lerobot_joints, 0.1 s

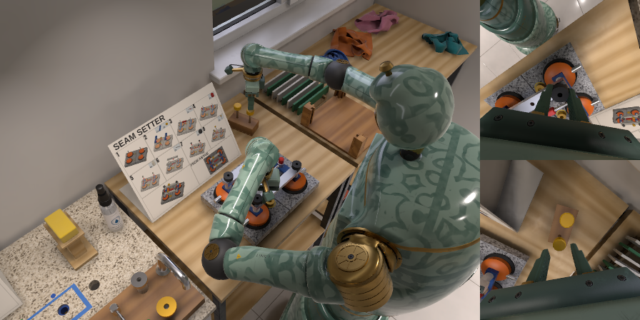R joints 76 36 -66 51 104 -108 16, 601 -375 144, 1 0 -100, 50 -87 0, 41. L joints 66 12 -74 106 112 -133 -105, 375 1 151, 0 0 -100, 86 50 0, 29. Torso joints 365. Base. Camera 114 613 1123, 30 -57 -77, -87 -49 2
{"right_j1.pos": 75.9, "right_j2.pos": 36.4, "right_j3.pos": -65.7, "right_j4.pos": 51.0, "right_j5.pos": 104.4, "right_j6.pos": -107.7, "right_j7.pos": 16.0, "right_grip.pos": 37, "left_j1.pos": 65.6, "left_j2.pos": 12.2, "left_j3.pos": -74.3, "left_j4.pos": 106.0, "left_j5.pos": 112.2, "left_j6.pos": -133.1, "left_j7.pos": -104.8, "left_grip.pos": 26, "t1.pos": 365.2, "forward.pos": 0.0, "left.pos": 0.0, "turn_left.pos": 0.0}

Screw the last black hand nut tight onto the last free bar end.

{"right_j1.pos": 75.8, "right_j2.pos": 36.3, "right_j3.pos": -65.6, "right_j4.pos": 50.7, "right_j5.pos": 104.3, "right_j6.pos": -107.6, "right_j7.pos": 15.7, "right_grip.pos": 37, "left_j1.pos": 62.1, "left_j2.pos": 10.9, "left_j3.pos": -70.6, "left_j4.pos": 105.6, "left_j5.pos": 113.1, "left_j6.pos": -139.0, "left_j7.pos": -130.7, "left_grip.pos": 16, "t1.pos": 365.8, "forward.pos": 0.0, "left.pos": 0.0, "turn_left.pos": 0.0}
